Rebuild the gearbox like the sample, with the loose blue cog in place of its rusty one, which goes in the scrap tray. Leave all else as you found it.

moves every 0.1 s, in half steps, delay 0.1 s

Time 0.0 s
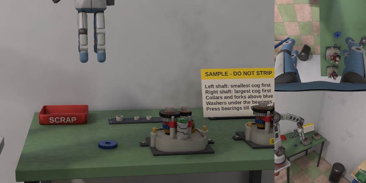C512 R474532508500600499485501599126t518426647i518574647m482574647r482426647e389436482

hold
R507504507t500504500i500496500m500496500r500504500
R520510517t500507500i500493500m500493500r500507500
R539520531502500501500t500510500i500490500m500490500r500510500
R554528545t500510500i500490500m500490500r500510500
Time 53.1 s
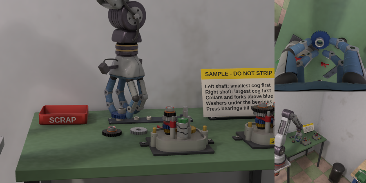C512 R497573549500600500427500569044t519471647i518531647m482515644r482485644e438448510

R598472513t500516496i500477494m500492497r500508497
R602490514t500516495i500477493m500491496r500509496
R602498514t500518495i500475493m500492497r500508497
R598502513t500515496i500479494m500499500r500501500
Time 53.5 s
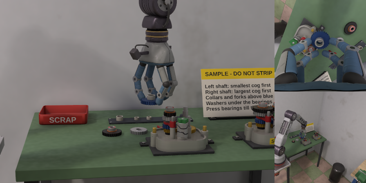C512 R517568552499600500428500569043t519471647i518530647m482509641r482491641e450456513

R587502511t500512497i500482496m500504502r500496502
R565502509t500510497i500486497m500508503r500492503
R543500506t500508498i500488498m500509503r500491503
R522498502t500507499i500490498m500508503r500492503
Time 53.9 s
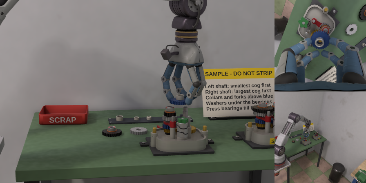C512 R534568554499600500428500569044t519471647i518531647m482512643r482487643e459463515

Rt500509498i500486497m500502501r500498501
Rt500513497i500480495m500494498r500506498
Rt500517495i500475493m500488496r500512496
R499500502i500477493m500491496r500509496
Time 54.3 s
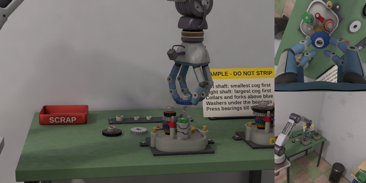C512 R535568555500600500428500569043t519471647i518530647m482514643r482486644e460464516

R501504503t500514496i500481495m500499499r500501499
R502510501t500511497i500485496m500506502r500494502
R502516501t500509498i500488497m500509504r500491504
R500520500t500507499i500490498m500509504r500491504
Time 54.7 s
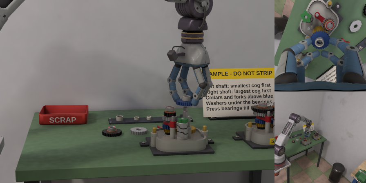C512 R536570555500600500428500569043t519471647i518531647m482511642r482488642e460465516

R500522500i500490498m500507502r500493502
R500522500
R500522500t500507498i500491498
R498522499t500509497i500487497m500498499r500502499
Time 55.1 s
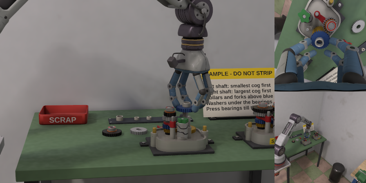C512 R536574555500600500428500569044t519471647i518531647m482519645r482481645e462466517

R500522500t500513497i500482496m500492498r500508498
R500522500t500517495i500476493m500487495r500513495
R499526502i500475493m500488496r500512496
R499530502i500477494m500494498r500506498
